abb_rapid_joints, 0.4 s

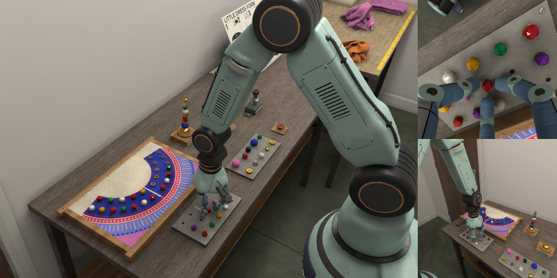R joints 15 28 128 6 17 -29, 339 -101 833, -2 0 -100, 99 15 -2, 22, tips 0 -19 146, 17 9 147, -17 9 147. Torso joints 278. Base. Camera 244 612 1646, 11 -77 -62, -98 -18 5
MoveAbsJ [15.2,28.2,128.2,5.8,17.3,-29.2], vmax, fine, tool0;
g_MoveTo 22.0;
Set_thumb [0.0,-18.6,146.2];
Set_index [16.8,9.4,146.9];
Set_middle [-16.7,9.4,146.8];
Set_torso [278.4];
Set_base [0.0,0.0,0.0];

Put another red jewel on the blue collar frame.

MoveAbsJ [15.1,29.9,127.9,6.4,15.7,-29.7], vmax, fine, tool0;
g_MoveTo 22.4;
Set_index [17.0,9.7,146.8];
Set_middle [-17.2,9.8,147.0];
Set_base [0.1,-0.1,0.0];
